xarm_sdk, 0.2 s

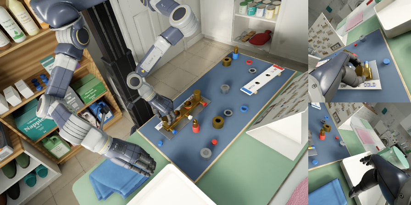R 541 -338 190, 0 0 -100, 82 57 0, 96, tips 15 -12 123, 21 106 124, 4 106 125, -13 107 122, -28 104 102. L 414 -107 81, -1 0 -100, -94 -34 1, 27, tips 15 -25 124, 24 -67 126, 5 -67 125, -10 -40 63, -21 -40 57. Base. Camera 894 -388 780, -62 33 -71, 64 73 -22
right.set_servo_cartesian([541.2, -338.3, 190.3, 180.0, -0.2, 124.9])
right.set_gripper_position(850)
right.move_thumb(15.0, -12.0, 123.1)
right.move_index(21.1, 105.6, 124.2)
right.move_middle(4.0, 106.3, 125.3)
right.move_ring(-12.5, 106.7, 121.6)
right.move_little(-28.1, 104.4, 102.2)
left.set_servo_cartesian([414.3, -107.2, 80.6, 179.6, 0.4, -70.4])
left.set_gripper_position(238)
left.move_thumb(15.1, -25.0, 124.2)
left.move_index(24.1, -66.7, 125.6)
left.move_middle(5.5, -66.9, 124.8)
left.move_ring(-10.0, -39.9, 63.3)
left.move_little(-21.3, -39.5, 56.6)
base.move(0.0, 0.0, 0.0)

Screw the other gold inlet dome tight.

right.set_servo_cartesian([541.8, -337.3, 190.4, 180.0, -0.2, 124.9])
right.move_thumb(14.9, -12.0, 123.1)
left.set_servo_cartesian([415.2, -106.6, 81.1, 179.5, 0.1, -96.4])
left.set_gripper_position(105)
left.move_thumb(19.2, -62.7, 109.2)
left.move_index(21.1, -46.7, 118.6)
left.move_middle(5.0, -48.5, 117.8)
left.move_ring(-10.1, -39.9, 61.2)
left.move_little(-20.3, -39.5, 55.1)
base.move(0.1, 0.0, 0.0)
